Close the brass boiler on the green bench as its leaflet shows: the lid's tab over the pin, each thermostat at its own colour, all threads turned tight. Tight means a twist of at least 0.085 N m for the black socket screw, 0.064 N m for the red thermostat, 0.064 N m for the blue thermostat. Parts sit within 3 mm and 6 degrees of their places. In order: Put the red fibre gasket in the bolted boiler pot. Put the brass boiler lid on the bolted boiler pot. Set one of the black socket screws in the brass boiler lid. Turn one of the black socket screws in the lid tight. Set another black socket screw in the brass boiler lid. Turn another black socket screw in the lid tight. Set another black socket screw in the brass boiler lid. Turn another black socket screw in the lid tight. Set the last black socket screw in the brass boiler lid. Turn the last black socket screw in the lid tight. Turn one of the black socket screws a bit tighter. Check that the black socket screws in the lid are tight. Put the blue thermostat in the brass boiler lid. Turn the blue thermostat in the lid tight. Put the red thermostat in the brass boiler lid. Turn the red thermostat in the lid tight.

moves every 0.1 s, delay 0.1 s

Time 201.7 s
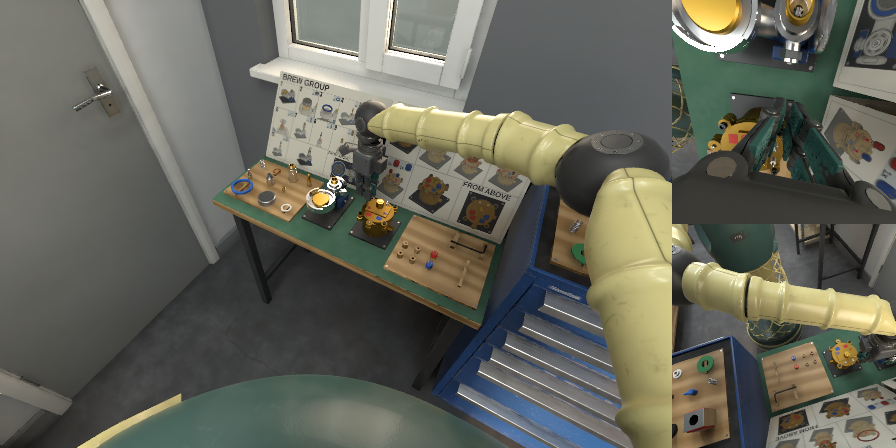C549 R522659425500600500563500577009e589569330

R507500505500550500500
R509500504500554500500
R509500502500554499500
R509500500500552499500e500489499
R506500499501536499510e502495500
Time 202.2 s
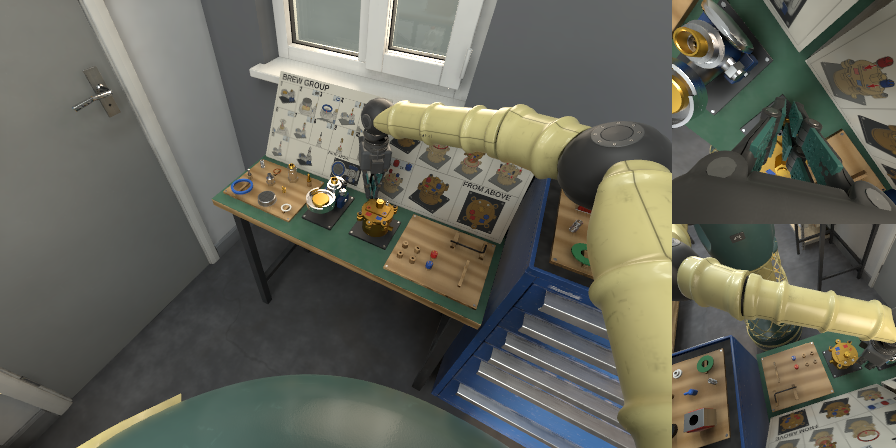C549 R526659427500600499600500496009e588566330

R499499500501496499506
R493499501500463499500
R490499500500449500500
R490500497500446500500
R492500495500446500500
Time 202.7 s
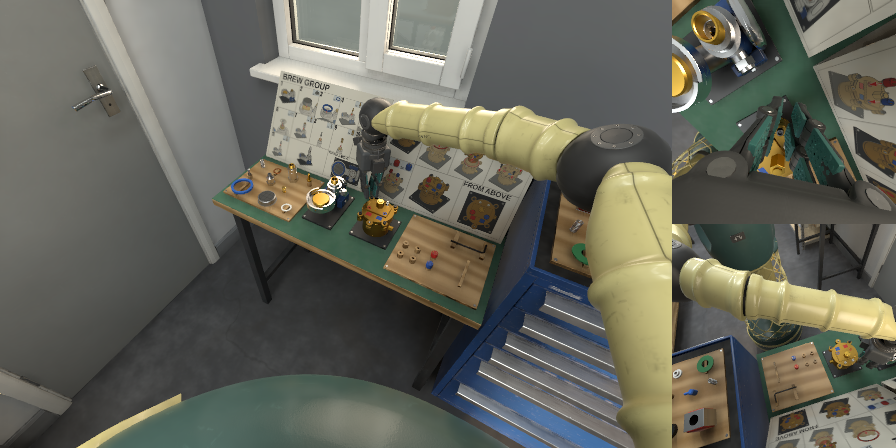C549 R525659426500600500595500532015e588567330

R493500494500447500485
R496501496500468500500e505510499
R500500500500502500500e502507500
R502500503500519500500e500504500
R503501503500520500500
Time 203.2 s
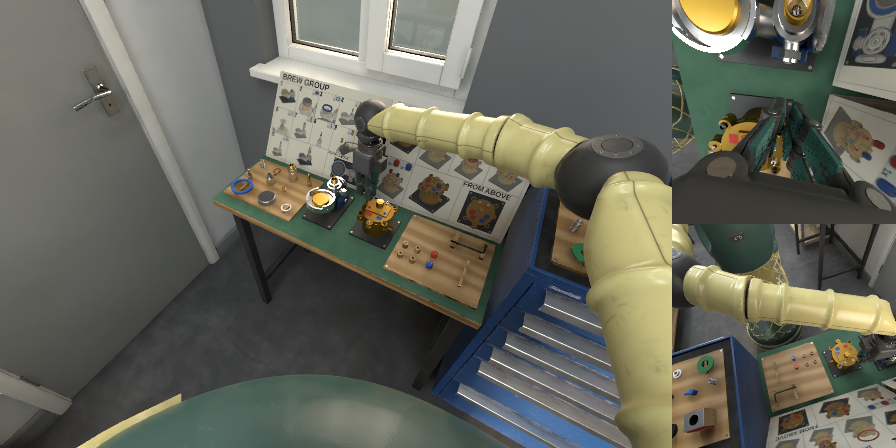C549 R522659425501600500569499573009e589570330

R502501502500514500500
R501501501500509500500
R501501500500505500500
R501501500500503500500
R500500500500502500500
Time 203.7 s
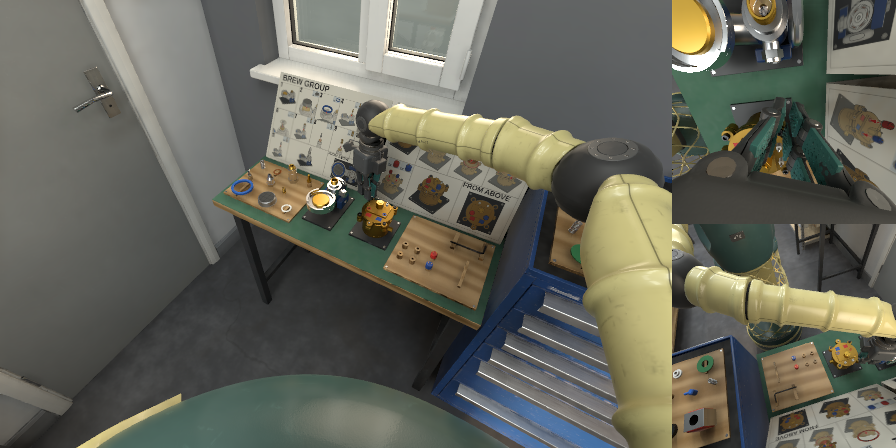C549 R523660426500600500581500559009e589572330

hold
hold
R504500502501523500500
R507500503501544500500
R507501502500542500500
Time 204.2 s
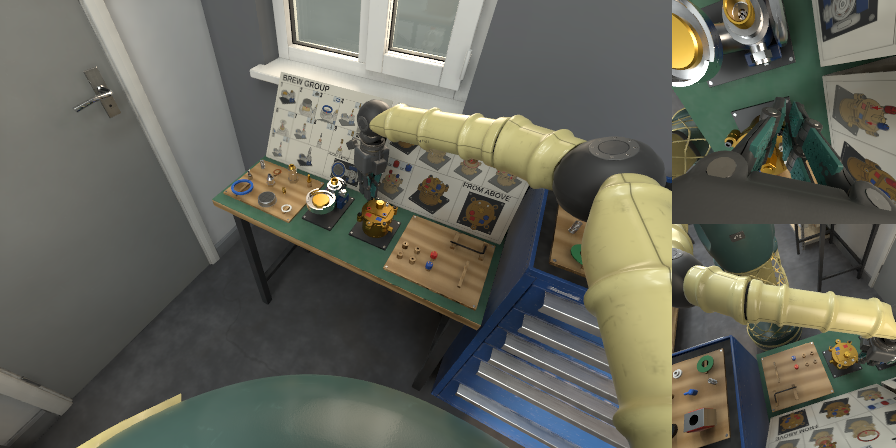C549 R524660426500600500593500537009e589571330

R505501501500530499500
R504501500500520499500
R502500500501513500500
R501500500501508500500
R501501500500505500500
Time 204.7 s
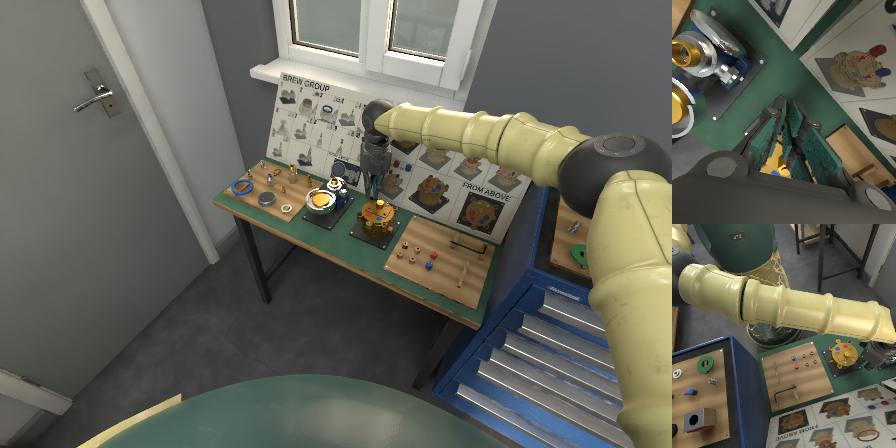C549 R527660427500600500600500494008e590570330

hold
hold
R500501500500500500510
R500501500500500499507
hold
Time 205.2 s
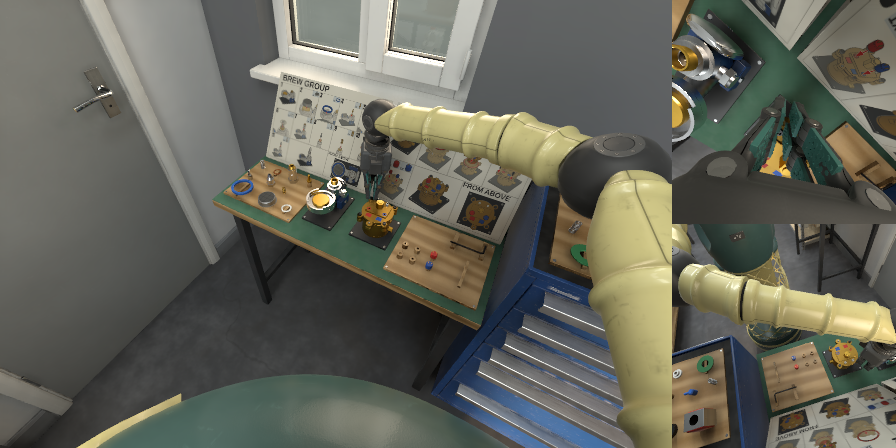C549 R527660427500600500600500491015e590569330

hold
R500498500
R500490499
R501481499500499501500
R505478497500491501500
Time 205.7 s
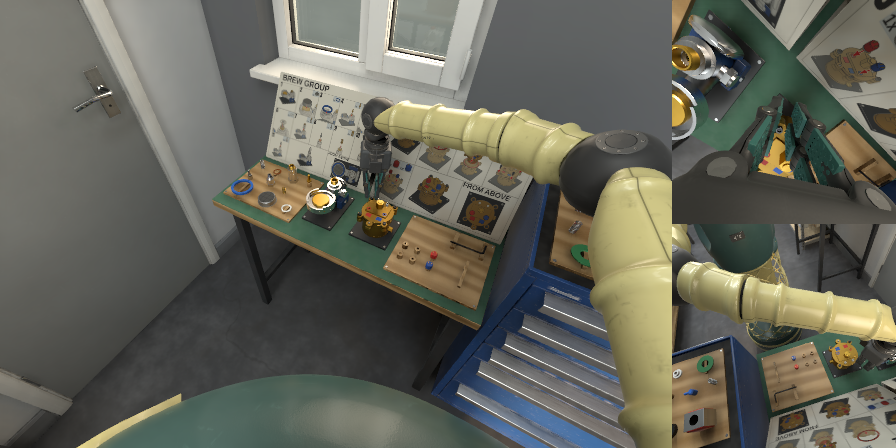C549 R527657426501600500600499491016e590568330

R508482495500482500500
R509489495500473500500
R508494496500467500500
R508497495500466500500
R508498495500466500500
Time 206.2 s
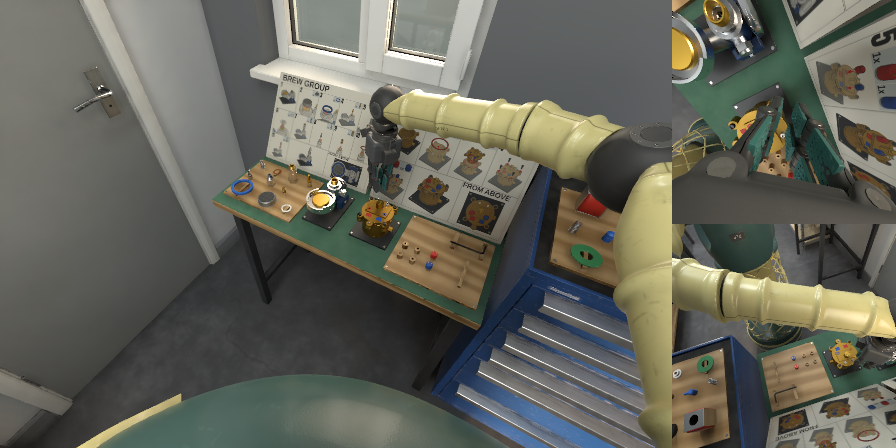C549 R531650424500600500594500535016e596564328

R510499494499466500500
R510500494499466500500
R510500494500465500500
R510500494500465500500
R510500494500466500500
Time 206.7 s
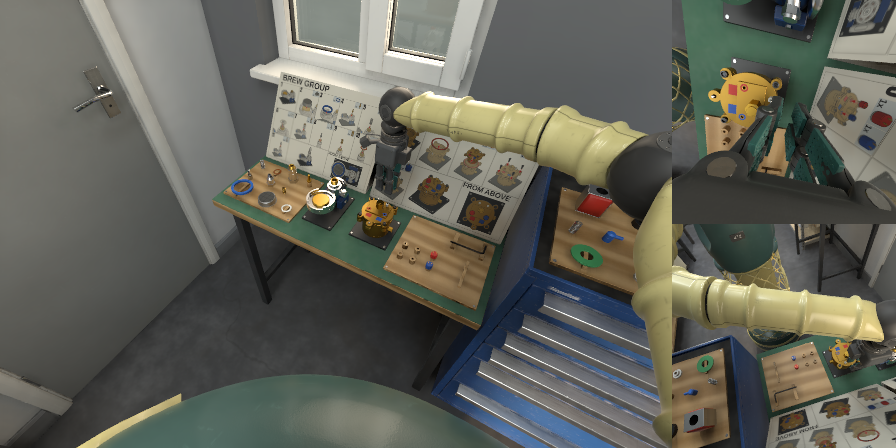C549 R536650421500600500553500585016e602565325

R510500494499466500500
R510500494499465500500
R510500495500465500500
R509501495500466500500
R508501495500466500500
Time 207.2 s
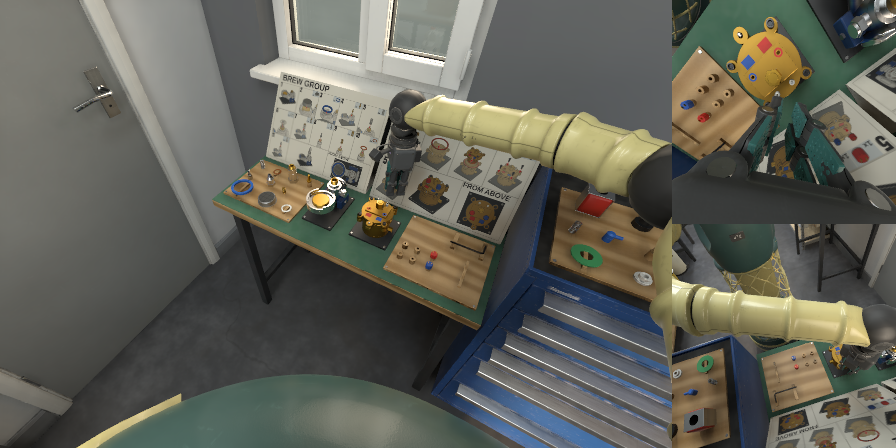C549 R542650418500600500490500599016e609567322

R507501496499466500500
R506503496499468500500
R506513496500480500500
R507522496500492500500
R505522498
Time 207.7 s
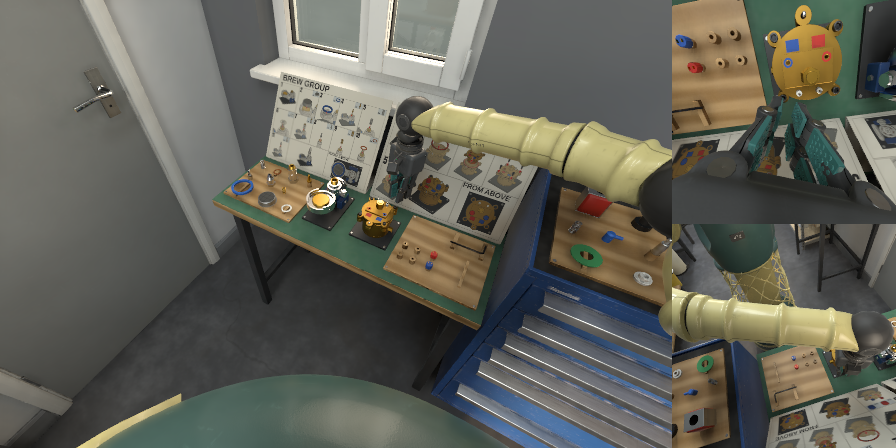C549 R546654416500600500443500582016e613569320

R501515499
R498506500
R499501500
R500500500
hold
R500500499500504500485
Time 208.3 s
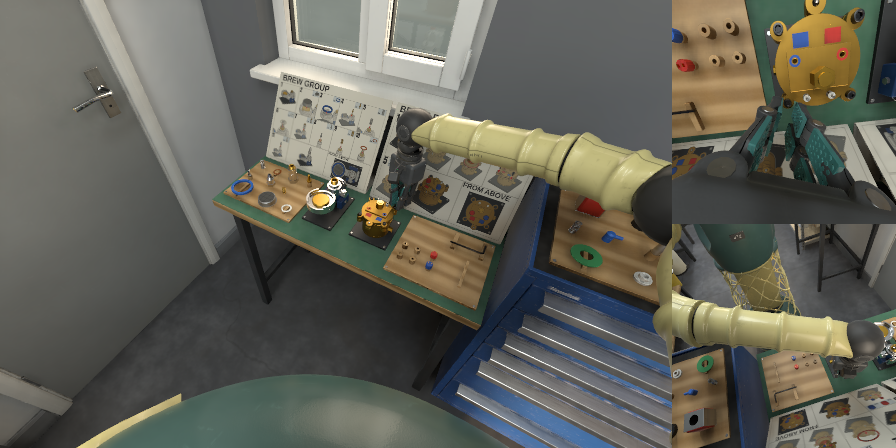C549 R546660415500600500443500582016e613573320

R501500496500521500500
R503501493501539500500
R501500492501547500500
R500500492500549500500
R498500492500550500500
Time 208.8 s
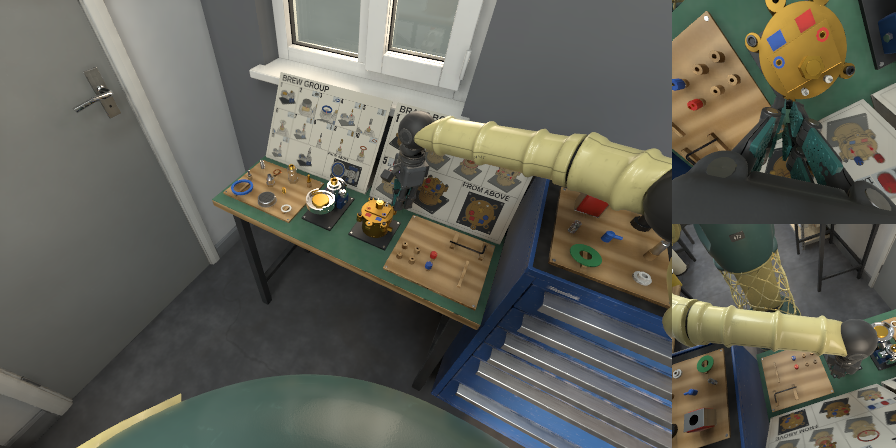C549 R547660413500600501487499599009e615571319

R498500493500543500510
R500500499499508500506
R502499505499471500500
R501499509500455500500
R500499509500451500500
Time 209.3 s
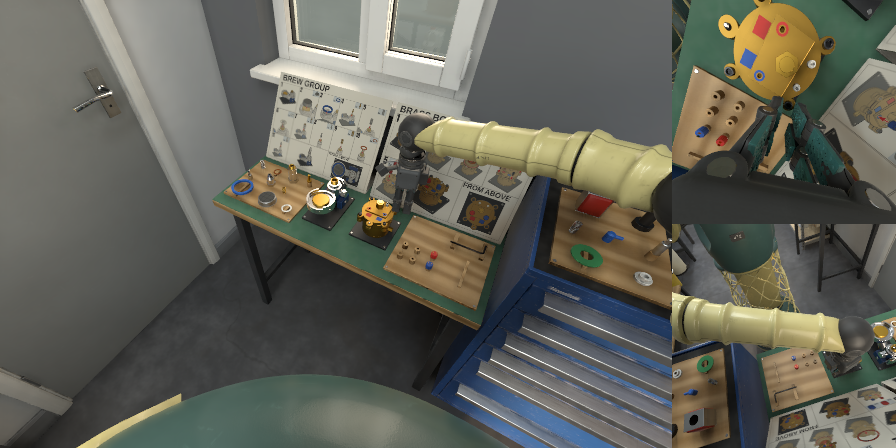C549 R547660411500600500520500598015e616569318

R498500508499451500500
R496500508499451500500
R495501507500453500485
R498500502501484500500e500505500
R502500497501524500500
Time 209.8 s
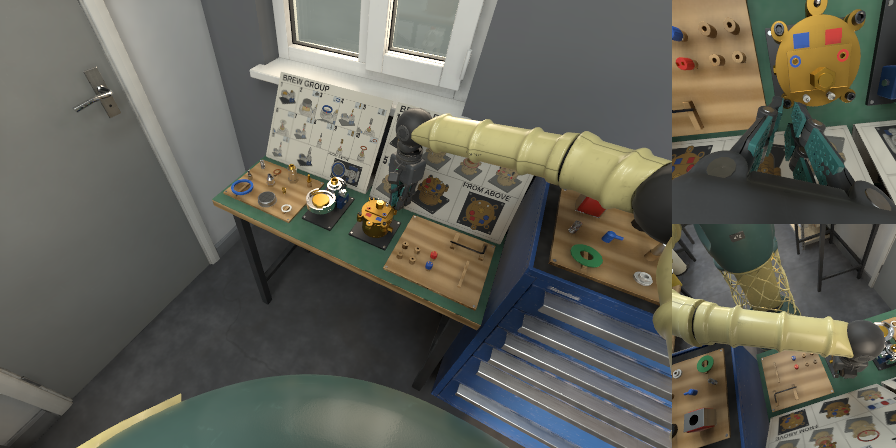C549 R546660415500600500435501576011e612572320

R503500494500544500500
R502500492500549500500
R500501492500550500500
R499501491500551500500
R498501492500550500500e500484499
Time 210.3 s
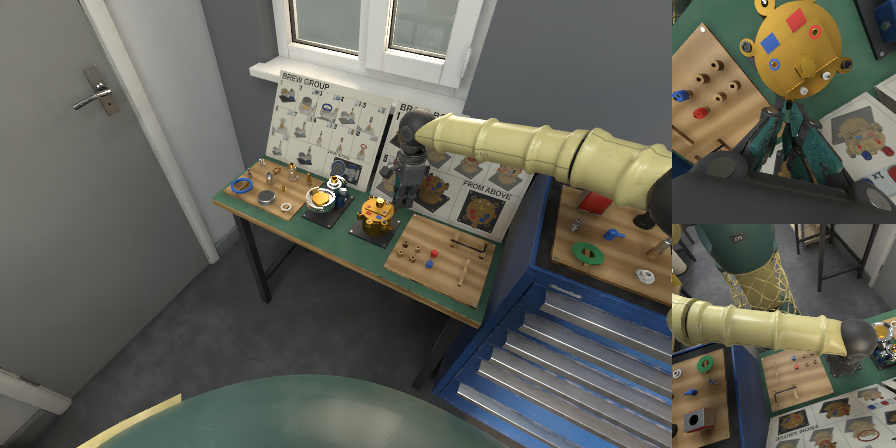C549 R547658412500600500498500600009e615569319

R498501494500537500500e497479500
R499501497500517500500
hold
R500500500499501500500
hold
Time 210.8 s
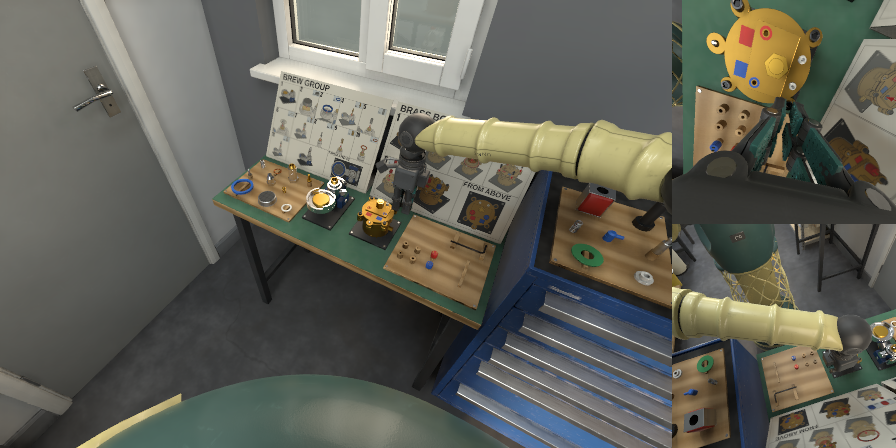C549 R546659410500600501548499588008e615564318

R500501500500500500510
R500501500500500500507
hold
R499500500
hold
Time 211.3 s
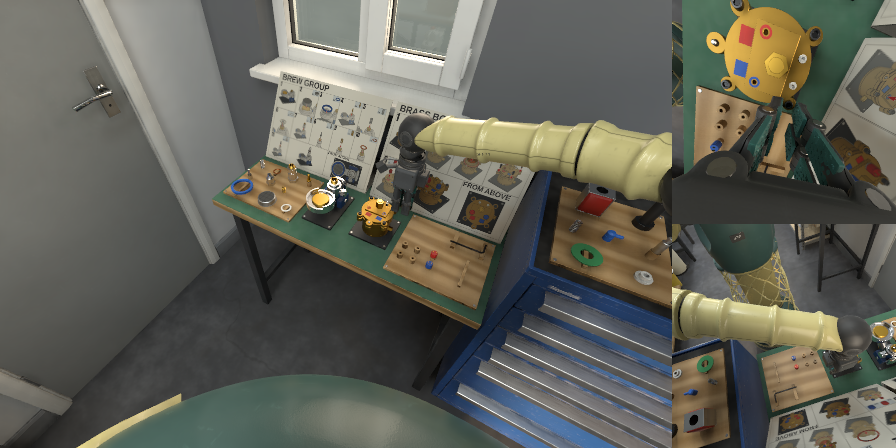C549 R546659410500600500548500588015e615564318

R500494500
R499485500
R494479499500495500500
R488478496500487500500
R482483495500478500500
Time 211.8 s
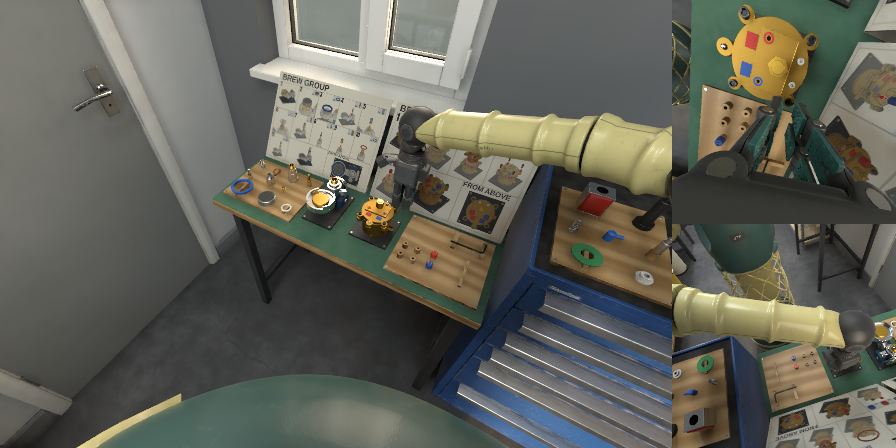C549 R546654410500600500545500589016e615561318

R477491494500471500500
R474498493499467500500
R473500493499466500500
R473499493500466500500
R473499493500466500500
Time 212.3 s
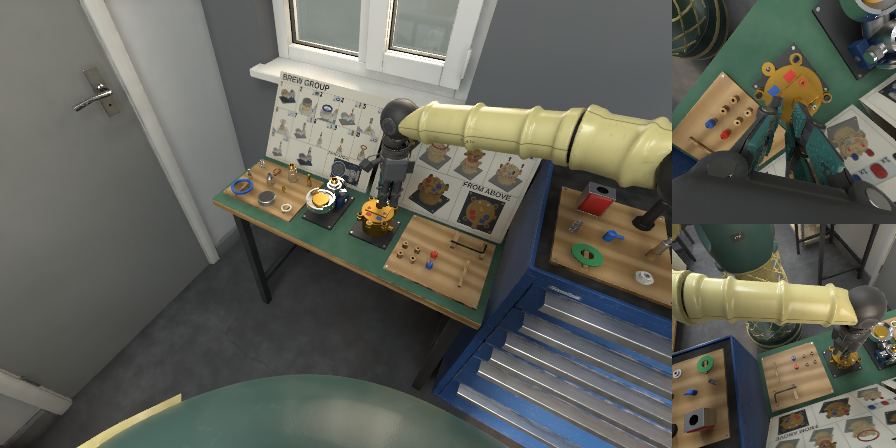C549 R533649406500600500493500600016e611560320

R473500493500467500500
R473501493500467500500
R475501493500467500500
R478503494500468500500
R484511495500476500500
